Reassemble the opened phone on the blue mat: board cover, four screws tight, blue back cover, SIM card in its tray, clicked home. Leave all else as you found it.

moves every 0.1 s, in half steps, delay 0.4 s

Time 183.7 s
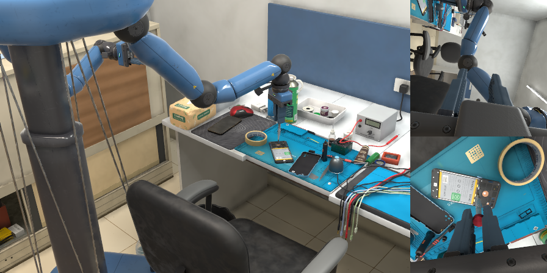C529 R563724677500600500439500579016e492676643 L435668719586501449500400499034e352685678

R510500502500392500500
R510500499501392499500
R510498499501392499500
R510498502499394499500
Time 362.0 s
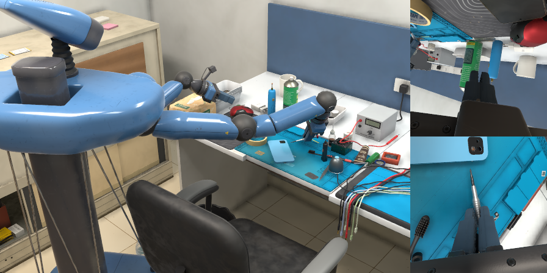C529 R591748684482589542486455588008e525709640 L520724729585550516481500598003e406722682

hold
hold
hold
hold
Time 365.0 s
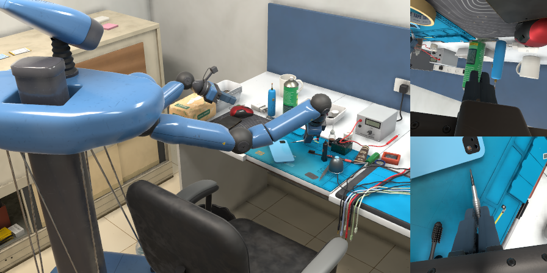C529 R591748680493589545507455589008e522722637 L522724728585550515483500599003e407722682

R496498516500498500500 B500500495
R494500523 B500501492
R491500528500496500500 B500501490
R488498534500494500500 B500501488
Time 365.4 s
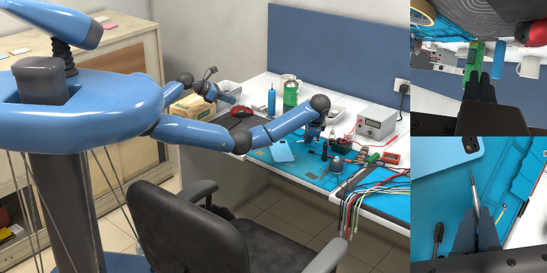C529 R591748681493589545507455589008e522722637 L522724727585550515483500599003e407722681

R488498539500494500500 B500501486
R487500547500494500500 B500502484
R484498552500494500500 B500502482
R482496556501492499500 B500502481
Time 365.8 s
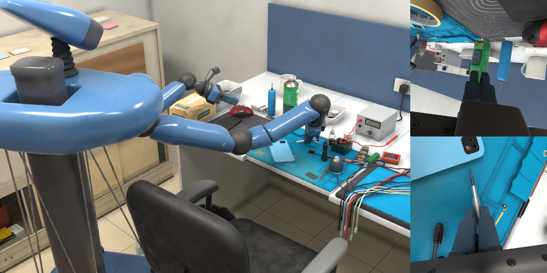C529 R591748681492589545507456589008e522721637 L525724723586550512486500599003e409722681

R481498558501492499500 B500502480
R481500561501492501500 B500502478
R481500563501490501500 B500502477
R481498563500490500500 B500502477
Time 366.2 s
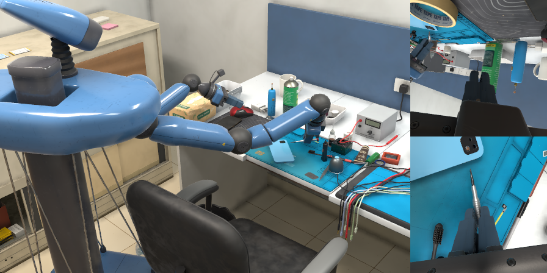C529 R591748681493589545507456589008e521719635 L530724716586550508491500600003e412722679

R480498565500492500500 B500502477
R480498565500492500500 B500502477
R480498562500490500500 B500502478
R481498561500490500500 B500502478
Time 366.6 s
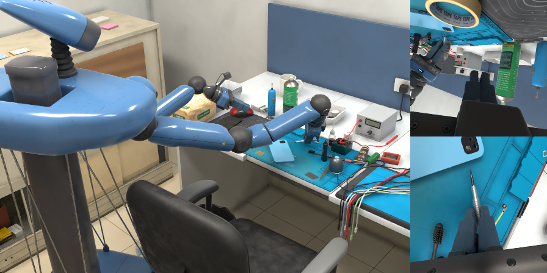C529 R591748681492589545507455589008e521717633 L536724705586550502498500600003e416722678

R482498559500492500500 B500502479
R483498554501494499500 B500502480
R484498552501494499500 B500502482
R485500548500494500500 B500502484
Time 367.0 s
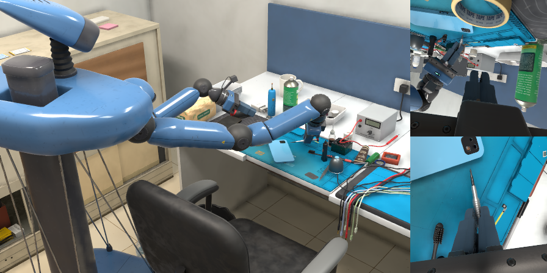C529 R591748681492589545507455589008e521713632 L542724695586550496505500600003e419722675

R487498541500494500500 B500501486
R488498534500494500500 B500501487
R493498527500496500500 B500501489
R494500523500496500500 B500501492
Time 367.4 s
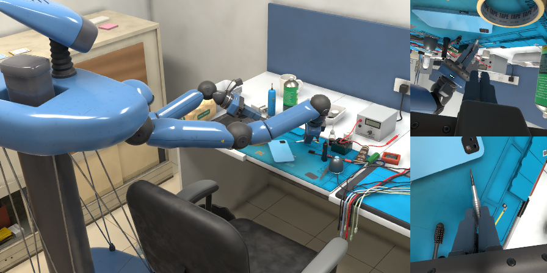C529 R591748681493589545508455589008e520710630 L545724686586550491511500599003e422722673

R496500516 B500500495
R497498508 B500500497
hold
hold
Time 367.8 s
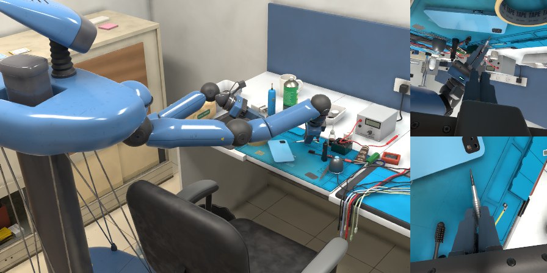C529 R591748680492589545508455589008e520707629 L548724680586550488514500599003e424722672

hold
R497502500500500503500 L513524496494496500500
R496508501501500507500 L527550490489492497500
R499510501501500507500 L533560485486490497500
